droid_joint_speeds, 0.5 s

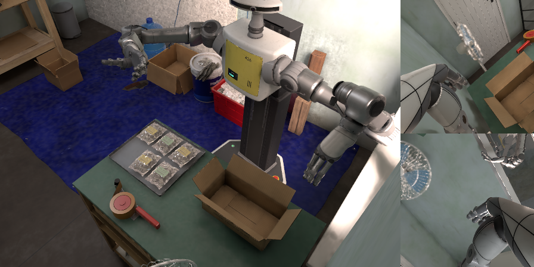R joints 71 60 -49 115 23 -10 -36, 685 -49 1385, 88 35 32, -34 93 -10, 104, tips 9 -10 133, 25 112 135, 6 113 135, -11 113 131. L joints -13 82 59 121 93 -100 22, 397 578 1205, 0 0 -100, -100 0 0, 104, tips 9 10 133, 25 -112 135, 7 -113 135, -11 -113 131. Torso joints 701. Base. Camera 1052 783 2003, -44 -52 -73, -74 67 -3

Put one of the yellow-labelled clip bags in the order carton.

[-0.30, 0.19, 0.27, 0.38, 1.20, -1.02, 0.62, 0.00, 0.000, 0.000, 0.000, 0.000, 0.000, 0.000, 0.000, 0.000, 0.000, 0.000, 0.000, 0.000, 0.01, 0.02, 0.01, -0.02, 0.01, -0.01, 0.00, 0.00, 0.000, 0.000, 0.000, 0.000, 0.000, 0.000, 0.000, 0.000, 0.000, 0.000, 0.000, 0.000, -0.010, 0.000, 0.000, 0.000]
